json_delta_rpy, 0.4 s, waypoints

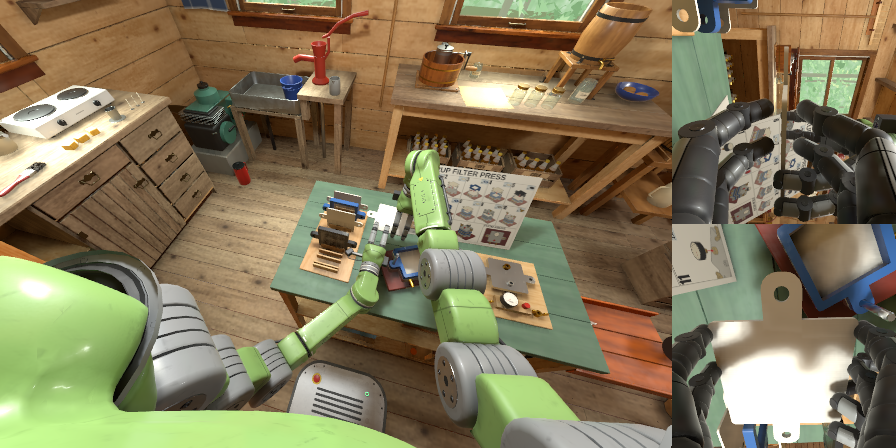R 644 -89 181, 3 0 -100, -100 10 -3, 114, tips 19 -65 148, 18 64 148, -18 65 148, -18 -65 149. L 595 -22 173, 100 -9 0, 0 0 100, 18, tips 19 17 146, 18 -16 146, -18 -16 146, -18 16 146. Base. Camera 106 18 833, 58 14 -80, 24 -97 0

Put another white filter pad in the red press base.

{"right": {"position": {"x": -0.2, "y": -0.2, "z": 0.1}, "grip": 0.78, "thumb": {"thumb_x": 0.0, "thumb_y": 23.4, "thumb_z": 2.5}, "index": {"index_x": 0.0, "index_y": -37.6, "index_z": 2.0}, "middle": {"middle_x": 0.0, "middle_y": -36.9, "middle_z": 1.8}, "ring": {"ring_x": 0.0, "ring_y": 36.6, "ring_z": 2.5}}, "left": {"position": {"x": -1.7, "y": 0.7, "z": 0.1}, "grip": 0.19, "thumb": {"thumb_x": 0.0, "thumb_y": 2.5, "thumb_z": 0.2}, "index": {"index_x": 0.0, "index_y": -4.6, "index_z": -0.1}, "middle": {"middle_x": 0.0, "middle_y": -4.5, "middle_z": 0.1}, "ring": {"ring_x": 0.0, "ring_y": 4.2, "ring_z": 0.4}}}
